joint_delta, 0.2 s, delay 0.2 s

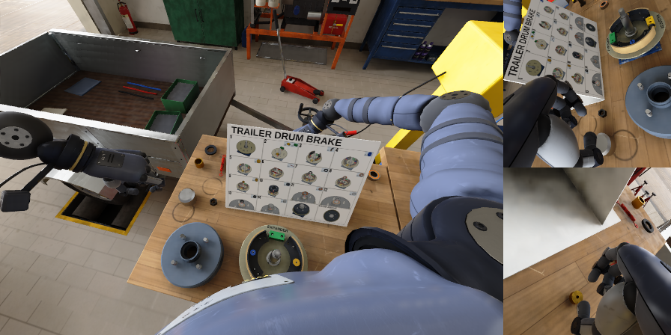R joints 78 57 -113 69 141 -56 -103, 506 -354 884, 0 0 -100, 3 100 0, 15, tips 17 26 107, 17 68 108, 6 44 75, -10 41 66, -21 39 59. L joints 98 61 -101 120 119 -58 -50, 390 150 1093, -1 0 -100, 17 99 0, 13, tips 18 -27 106, 17 -66 108, 6 -43 74, -10 -40 66, -22 -39 60. Torso joints 799. Base. Head -19 56. Camera 117 -23 1499, 53 -18 -83, -33 -95 0

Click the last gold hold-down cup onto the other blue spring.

R461480516462510503473497t500504500i500496500m500500500r500500499l499500500 L500500500500500500500501t500499500i500500500m500500500l500500500 B500500500 E501500
